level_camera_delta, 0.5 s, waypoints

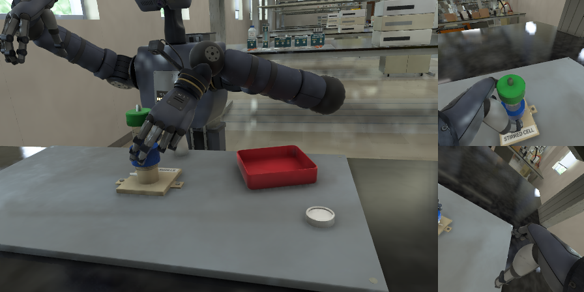R -397 39 755, 0 100 0, -39 0 -92, 96, tips 15 -12 123, 21 106 124, 4 106 125, -13 107 122, -28 104 102. L -158 224 610, -51 86 10, 17 -1 98, 62, tips 15 -9 124, 24 -85 125, 7 -85 125, -10 -40 65, -21 -39 59. Camera 301, -2 35 94, 100 6 0

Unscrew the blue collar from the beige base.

R499500500 L498499496501602501501t500500500i501500500m500500500r500500500l500500500
